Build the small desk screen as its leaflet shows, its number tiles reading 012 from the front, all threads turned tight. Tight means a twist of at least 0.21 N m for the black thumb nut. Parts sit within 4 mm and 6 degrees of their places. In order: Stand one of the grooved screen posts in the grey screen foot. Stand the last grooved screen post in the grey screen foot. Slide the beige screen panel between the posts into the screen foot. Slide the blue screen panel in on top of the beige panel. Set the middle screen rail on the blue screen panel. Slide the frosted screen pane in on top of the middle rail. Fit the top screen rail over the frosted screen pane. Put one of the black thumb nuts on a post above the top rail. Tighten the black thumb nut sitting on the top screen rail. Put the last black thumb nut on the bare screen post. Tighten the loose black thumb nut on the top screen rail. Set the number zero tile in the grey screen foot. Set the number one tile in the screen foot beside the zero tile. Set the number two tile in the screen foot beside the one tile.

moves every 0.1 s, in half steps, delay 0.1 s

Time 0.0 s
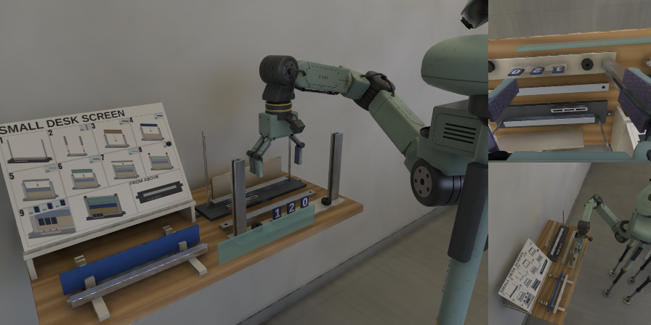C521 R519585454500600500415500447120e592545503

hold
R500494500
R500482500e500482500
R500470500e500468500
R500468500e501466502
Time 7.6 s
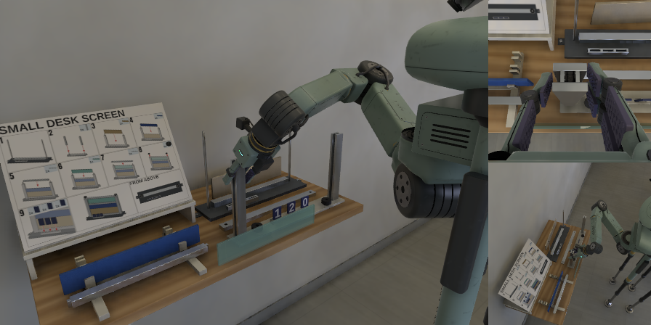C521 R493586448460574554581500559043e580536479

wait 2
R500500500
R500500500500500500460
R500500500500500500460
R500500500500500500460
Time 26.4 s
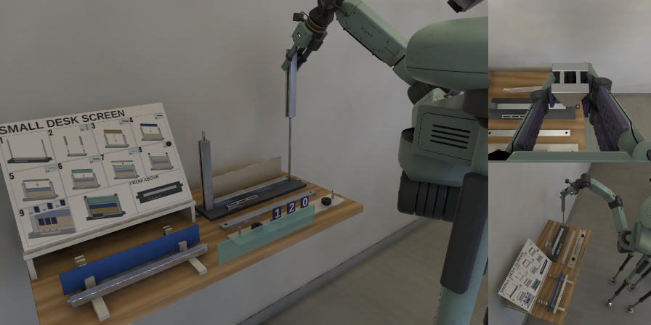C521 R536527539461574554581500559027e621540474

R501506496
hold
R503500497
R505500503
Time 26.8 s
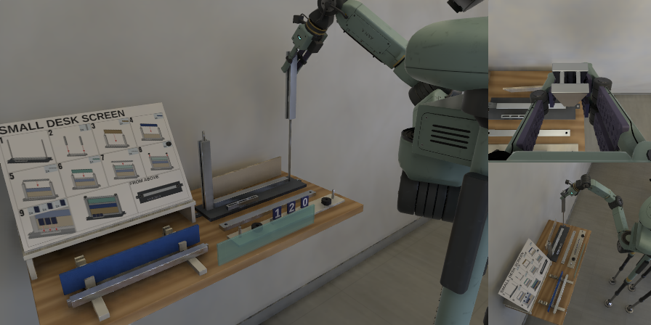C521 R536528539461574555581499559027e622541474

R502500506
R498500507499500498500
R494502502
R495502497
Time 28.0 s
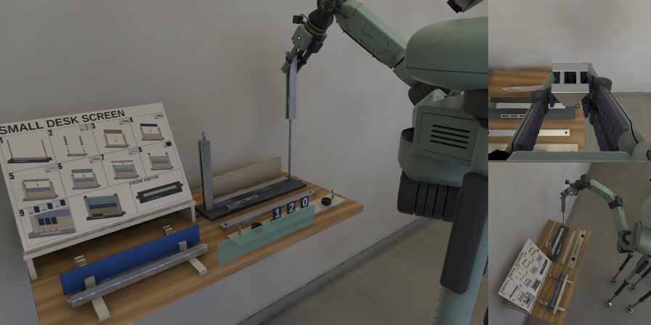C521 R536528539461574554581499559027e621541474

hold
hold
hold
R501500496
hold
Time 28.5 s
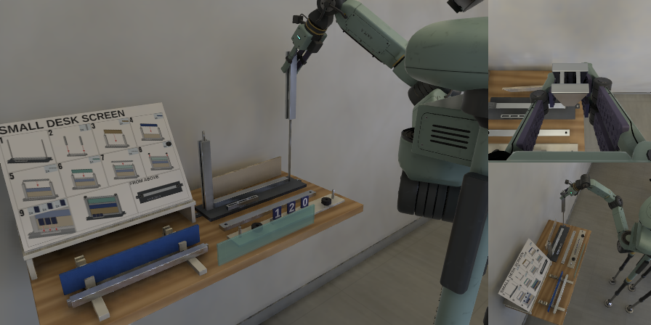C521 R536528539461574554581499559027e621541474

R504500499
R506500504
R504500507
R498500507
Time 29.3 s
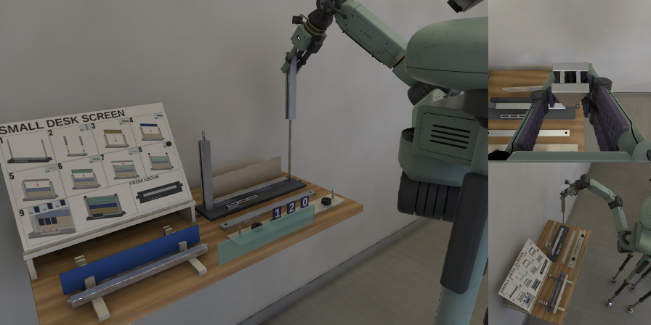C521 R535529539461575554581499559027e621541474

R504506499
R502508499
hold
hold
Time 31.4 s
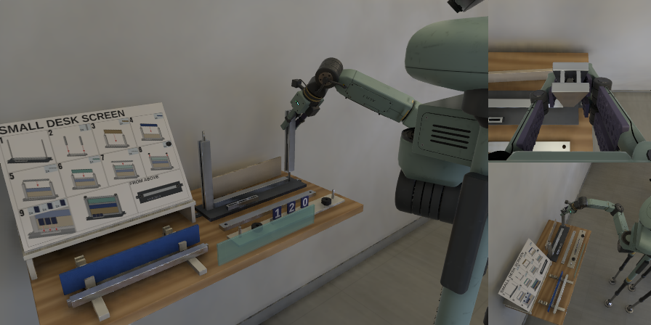C521 R536577539461574555581499559027e635571474

R501530502
R501524502
R501518502
R503510503
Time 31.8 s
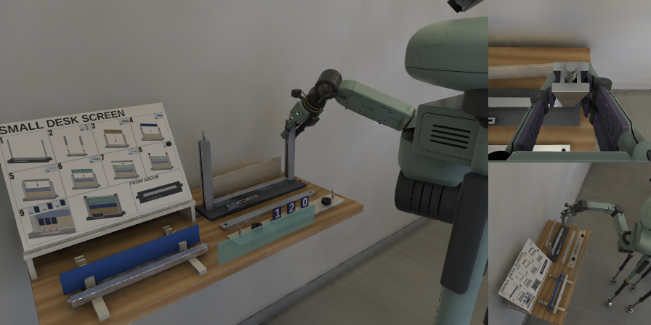C521 R536585539461574555581499559027e636575474

hold
hold
R501502504501500497523
hold
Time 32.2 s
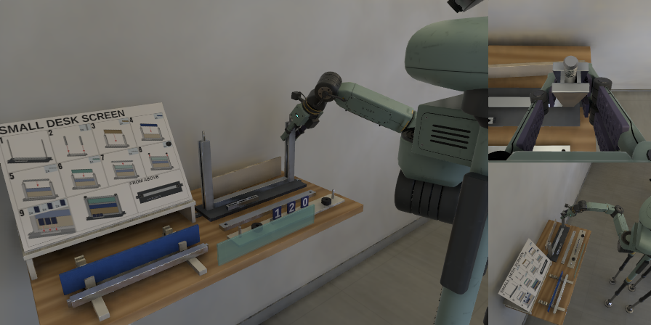C521 R536586539461574555581499559027e636576473

R501500502
hold
hold
hold
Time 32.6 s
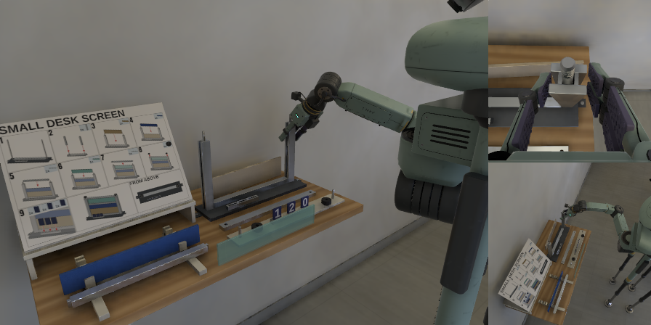C521 R536586540462574555581498559050e636576473

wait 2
R506494492
R511486484
R523474469
R529464454
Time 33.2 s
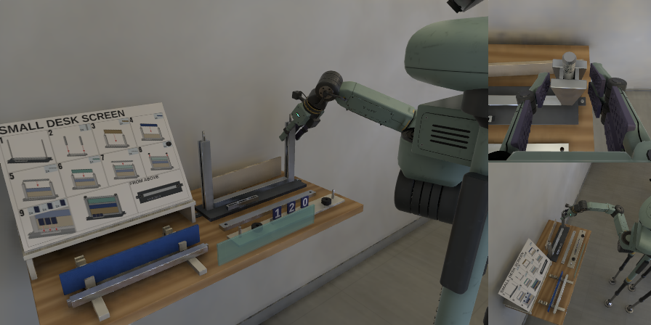C521 R537585538462574555581498559050e638575473

R531456441499494498500
R527454434500486494479
R510462427497472484500
R485470425494456477500
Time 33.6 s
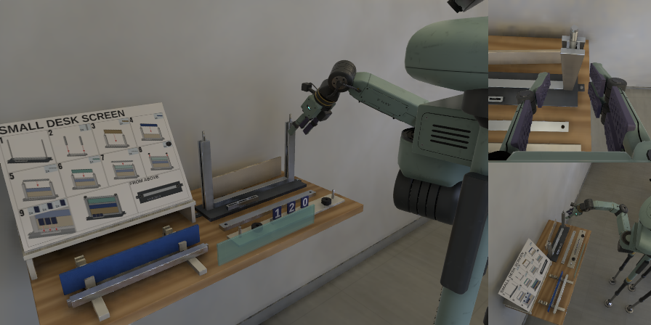C521 R543576527461574554578496562050e644572468

R458480423493440466500
R441488425493426460500
R436498439492422458500e423458547
R436506458491420459500e408468552
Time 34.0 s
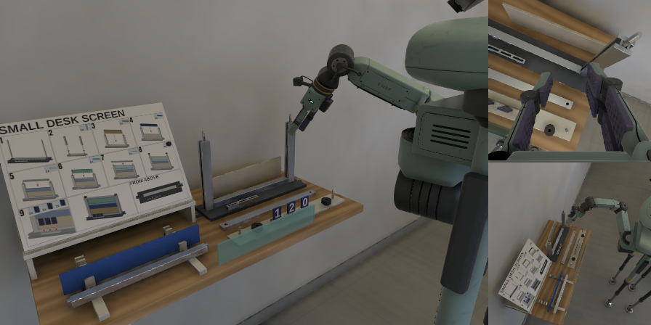C521 R537572511460585536546484588040e639563471

R437516487491420459500e396466549
R437526515492420458500e394448537
R439534539492422458500e386452532
R442540553494426462500e379450523
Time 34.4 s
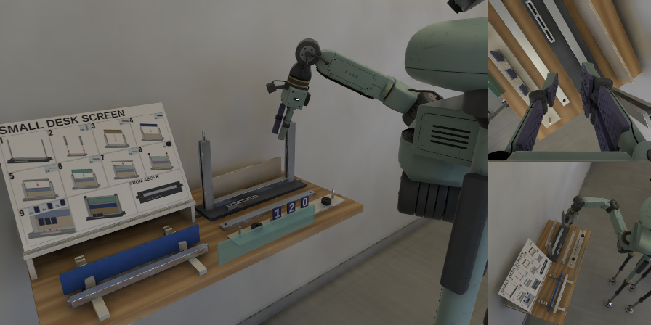C521 R524575507475596511485485598029e618555480

R443546563496436468500e380470519
R447550568498452475500
R447556570501470485500
R448560572502486493500
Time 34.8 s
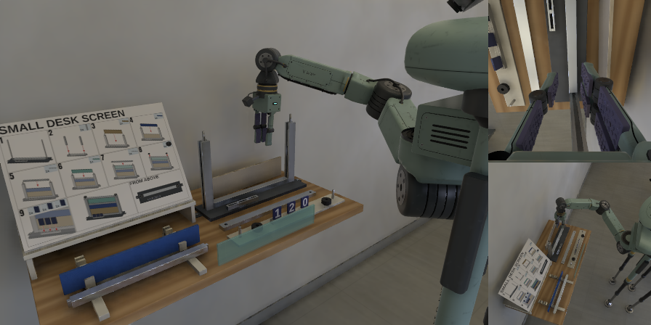C521 R512584519496600499441498581029e593549484

R457554567503496497500
R463550559
R474536542
R484524527
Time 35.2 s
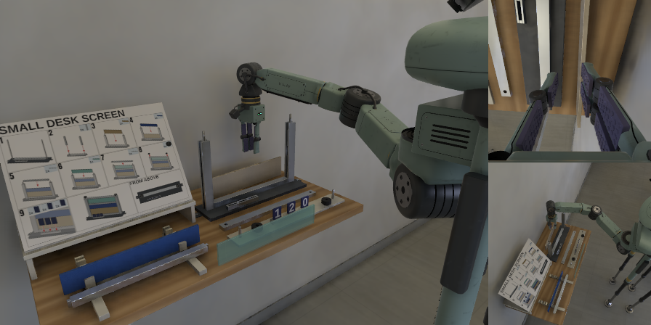C521 R502595532501600499436501577029e576554485

R494510513
R497504505
hold
hold
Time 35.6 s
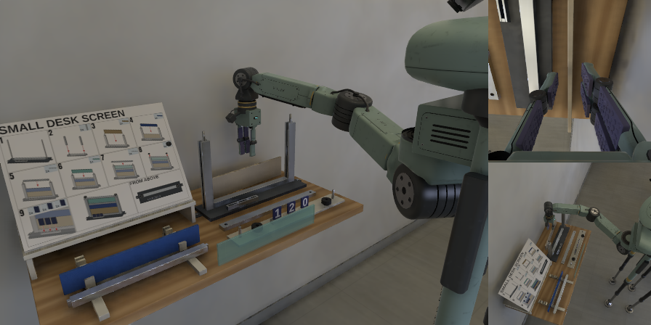C521 R500598536500600500436500577029e572555485

R500512500
R500524500501500502492
R501542502
R501554502
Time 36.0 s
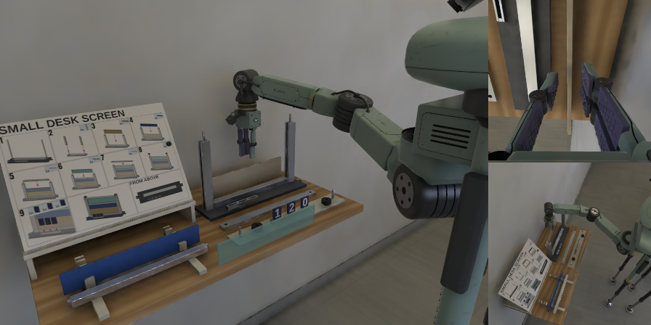C521 R500600536500600500436500577028e573556485

R500560500
R500554500
R500538500
R500522500
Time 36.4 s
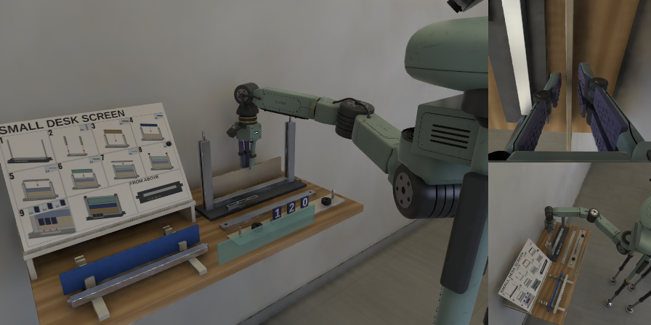C521 R500611536500600500436499577021e575562487

R500510500
hold
hold
hold
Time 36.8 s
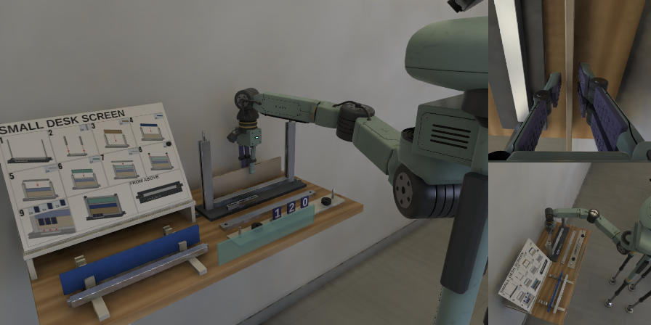C521 R500615536500600500436499577021e576564487

R500498500500500500478
hold
hold
hold
hold
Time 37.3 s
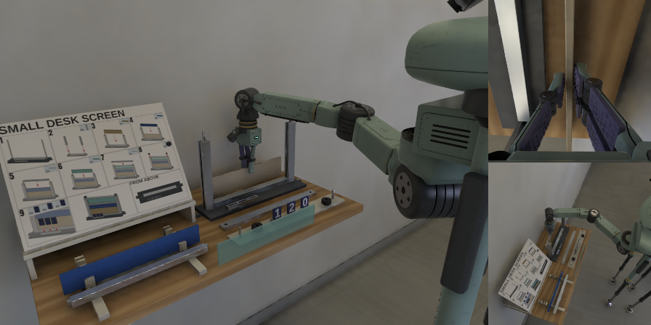C521 R500614536500600500436499577008e576563487

hold
hold
hold
R500496500
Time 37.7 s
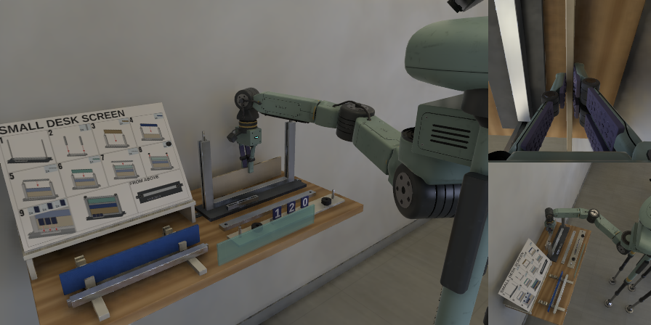C521 R500614536500600500436499577007e576563487

R500486500
R500468500
R500450500
R497430497
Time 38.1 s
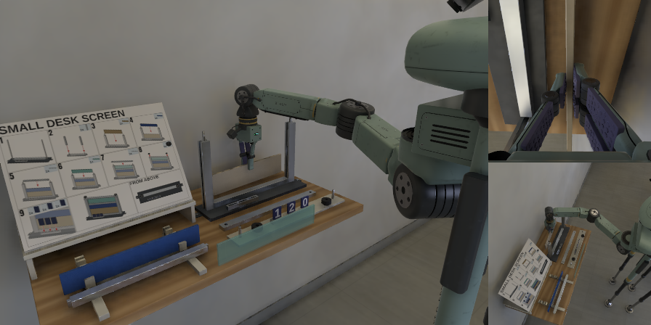C521 R500610536499600500436499577007e575562487

R495410491
R494398487503502501500
R492394484
R489392478503502501500
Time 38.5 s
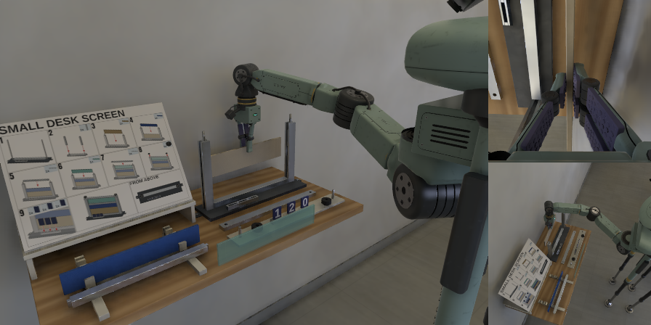C521 R499592534499600501437498577007e573553485

R487394475503504501500
R487396475
R487394475501504502500
R489402474503504501500
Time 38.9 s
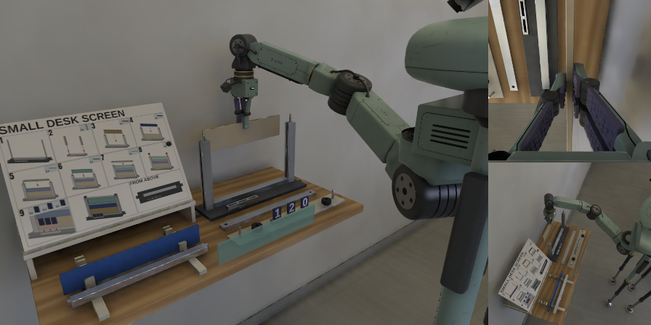C521 R497569529498600503438496579007e568542480

R492408471
R501420464500502500500
R513444458497502499500
R523472454495502497500
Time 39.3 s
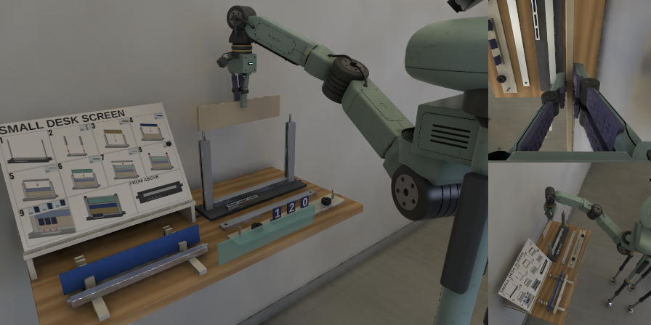C521 R496551522497600503440496580007e563533474

R528498457
R526514464493500498500
R519522475
R510522486
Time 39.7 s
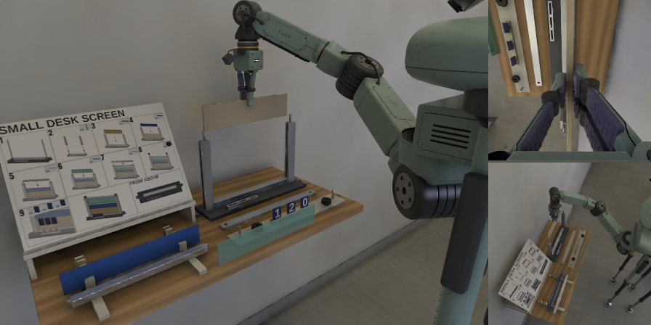C521 R501551514498600500440499580007e572531476

R504518494498500501500
R502510499
R500504500498500501500
hold
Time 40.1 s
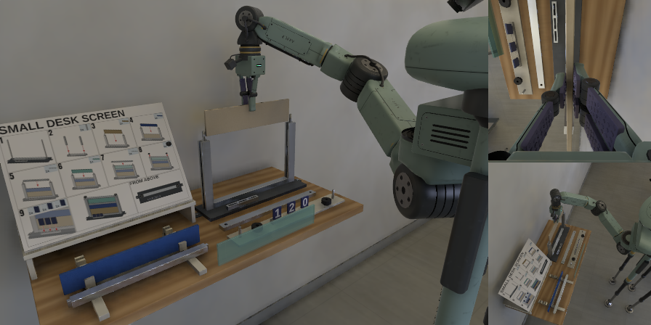C521 R502554513498600499440500580007e576533477

hold
R499502498
R501506497
R502510499
R500510500
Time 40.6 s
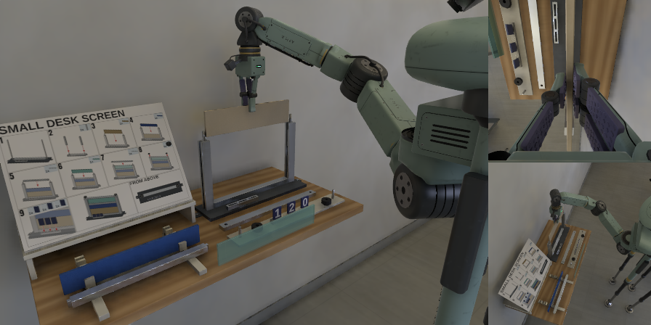C521 R502555513498600499440500580007e576534478

R501506502
R503504503
R503504501502502499500
R502506499
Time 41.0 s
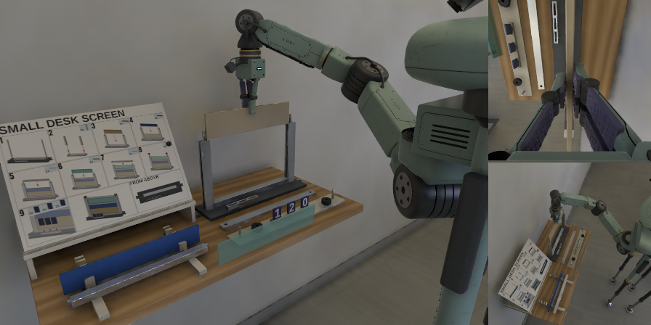C521 R502557513498600499440500580007e577534478

R499506498501500497500
R497504499
hold
hold
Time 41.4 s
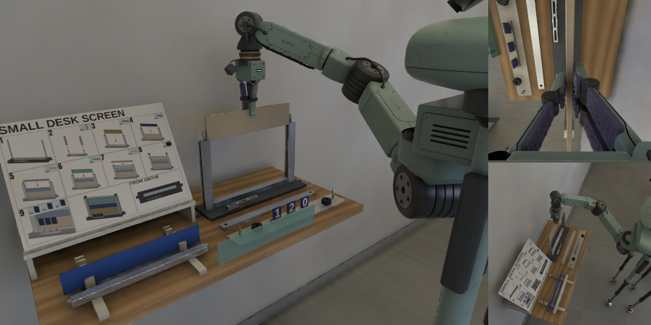C521 R502558513499600500441500581007e577535478

hold
R500506500
R500518500
R500538500
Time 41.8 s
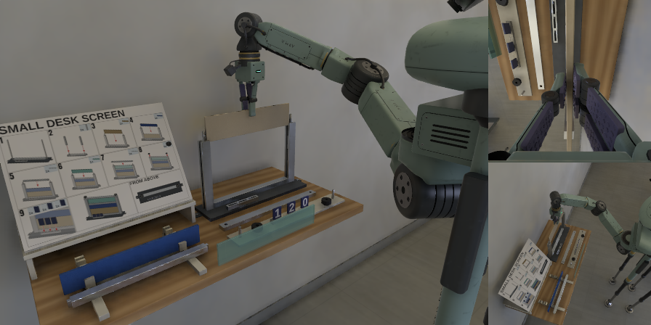C521 R502559513499600500441500581007e577535478

R500554500e522518509
R500572500
R502586499
R500592500
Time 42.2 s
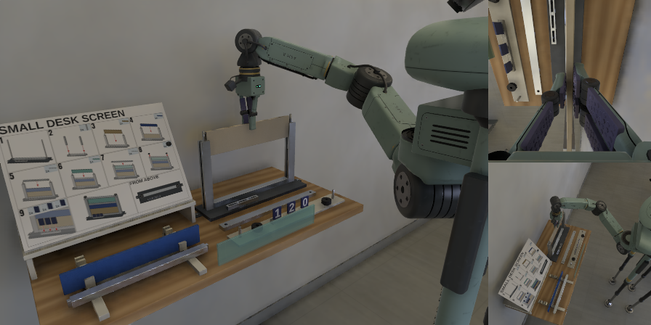C521 R502571513500600500441500581007e581539481

R500592500
R499588498
R500586500
R500584500
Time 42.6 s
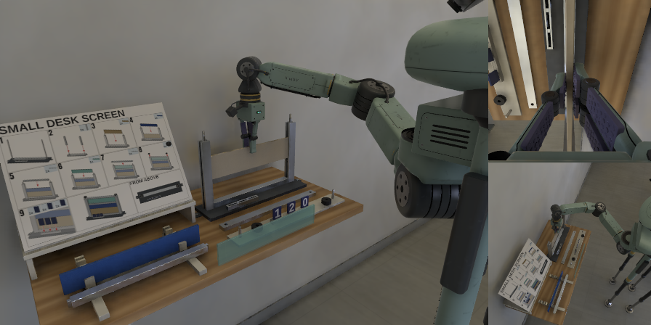C521 R502590513500600500441500581007e586548484

R500576500
R500556500
R502540499
R502520499
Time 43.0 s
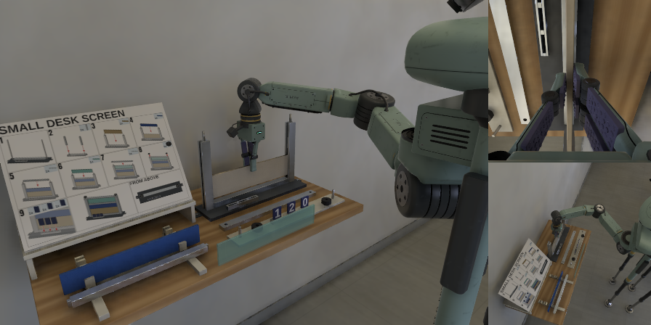C521 R502605513499600500441500581007e588556486

R500510500
hold
hold
hold
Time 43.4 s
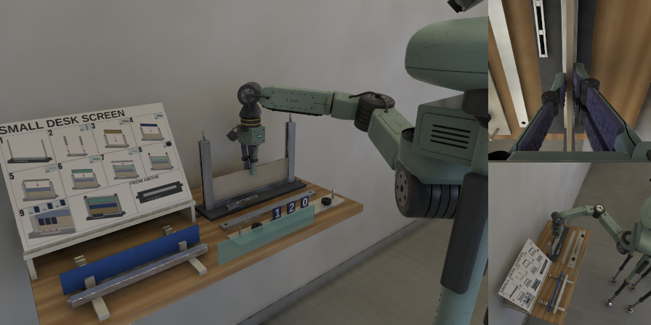C521 R502607513500600500441500581007e588557486

R500502500500500500520
hold
hold
hold
hold
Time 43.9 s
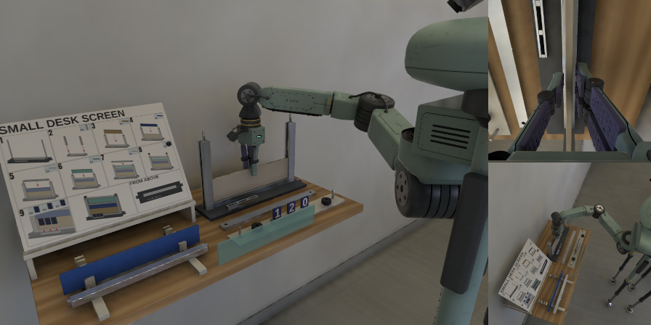C521 R502607513500600500441500581018e588557487

hold
hold
hold
R500490500
R500480500
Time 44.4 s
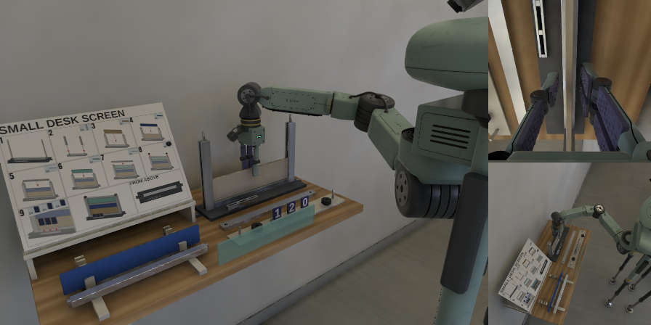C521 R502607513500600500441500581027e588557487

R501464496
R503454489500500500503
R508452472
R514462453
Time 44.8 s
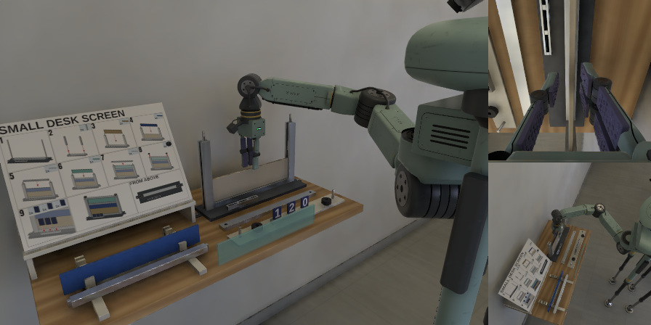C521 R503599511500600500441500581029e588554486

R521478430
R523494412
R517504404
R504508404
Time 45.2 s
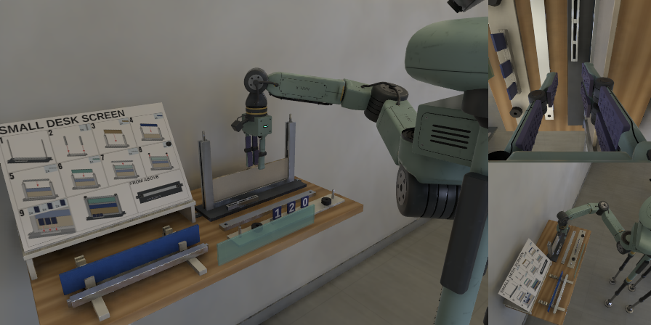C521 R507595496499600501441499581030e595550484

R481508405
R459506415
R436506422
R422508425
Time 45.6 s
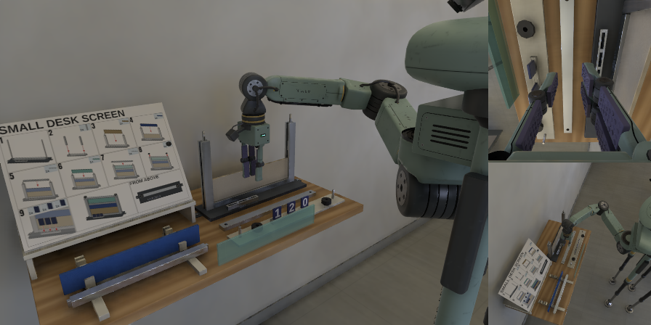C521 R502597477500600501441499581030e593548484

R417506428
R418504430
R418504432
R415506429
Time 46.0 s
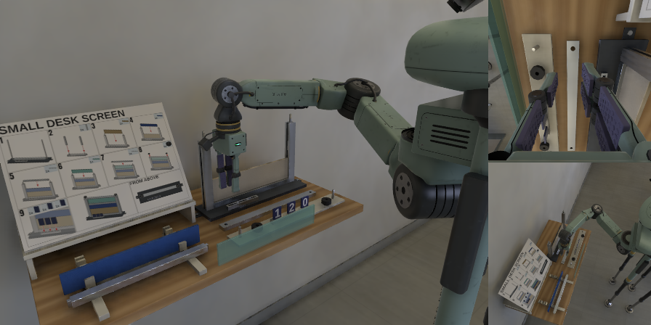C521 R485598462500600500441500581030e575546483

R417506428
R417504428
R417504428
R415504429
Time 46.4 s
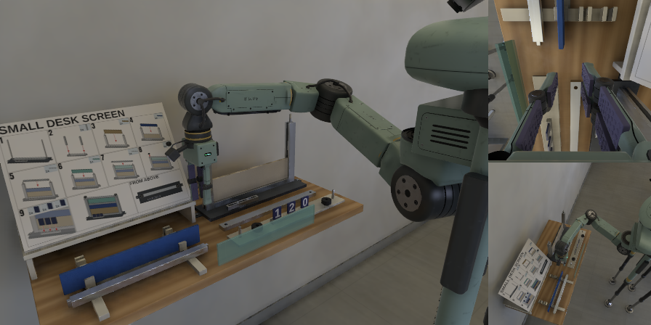C521 R468599447500600500441500581030e555546477

R415506429
R415506429
R417506428
R417504428
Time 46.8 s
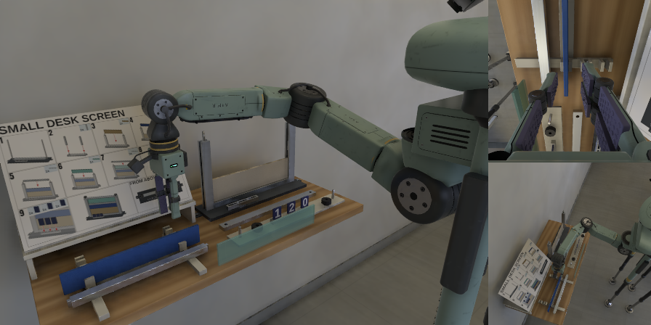C521 R451600432501600500441500581030e536547467

R427504438
R436504447
R454504465
R472502478
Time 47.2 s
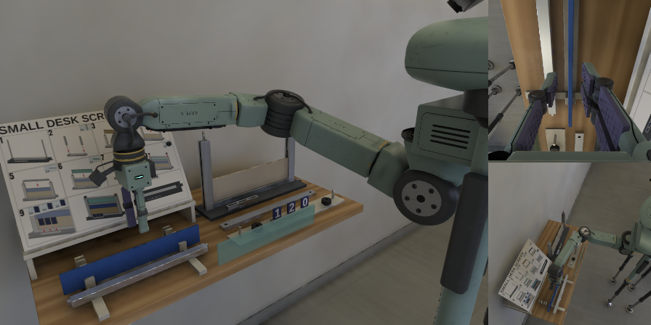C521 R436601419501600500441500581030e521549454

R489500491
R497500497
hold
hold
R501510502
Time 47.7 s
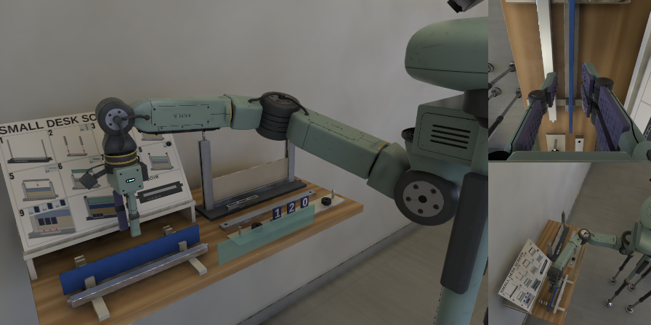C521 R434601417500600500441500581030e518549450

R499522503500500500491
R499542503
R501554502
R501560504
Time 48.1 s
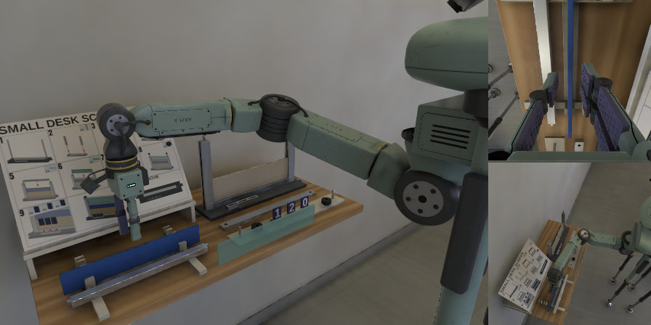C521 R434605417500600500441500581026e517551451

R499552503
R501538502
R501522502
R500510500
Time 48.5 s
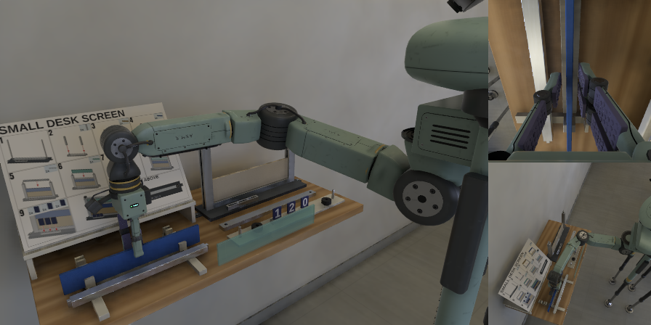C521 R434616418500600500441500581021e517556453

hold
R500500500
hold
hold
